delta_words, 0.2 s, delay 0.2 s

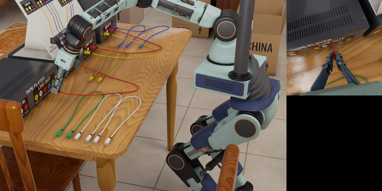R -342 758 1495, -41 90 12, 29 0 96, 11. Base. Camera 1571, -1 47 88, 100 1 0

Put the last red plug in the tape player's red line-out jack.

R left 3 away 3 close 5
